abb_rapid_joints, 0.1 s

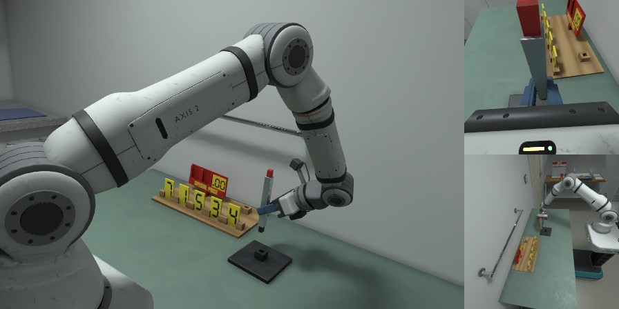R joints 22 56 89 -124 -71 -145, 627 -43 135, 6 82 -57, 100 -7 0, 17. Torso joints 580. Base. Camera -116 -381 540, 81 50 -30, 55 -83 10
MoveAbsJ [22.2,56.0,88.8,-124.3,-71.4,-144.8], vmax, fine, tool0;
g_MoveTo 17.1;
Set_torso [580.3];
Set_base [0.0,0.0,0.0];

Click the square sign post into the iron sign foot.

MoveAbsJ [25.5,55.5,92.1,-125.9,-71.3,-148.3], vmax, fine, tool0;
g_MoveTo 0.3;
Set_base [-0.1,0.0,0.0];
